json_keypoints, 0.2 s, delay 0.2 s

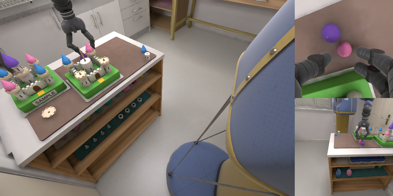R 925 -168 885, 0 0 -100, -63 -78 0, 39, tips 0 -32 177, 15 30 178, -15 30 178. Camera 250 280 1305, 32 -52 -79, -89 -45 -6
{"arm": {"points": [924.5, -167.5, 1004.9, 943.5, -144.5, 884.9, 906.2, -190.6, 884.8], "thumb": [0.0, -31.7, 176.9], "index": [15.2, 29.9, 177.9], "middle": [-15.2, 30.2, 178.4]}}

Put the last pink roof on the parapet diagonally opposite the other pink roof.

{"arm": {"points": [925.3, -166.8, 981.4, 944.3, -143.7, 861.5, 906.9, -190.1, 861.4], "thumb": [0.0, -32.5, 176.9], "index": [15.2, 30.6, 178.6], "middle": [-15.2, 30.9, 178.4]}}
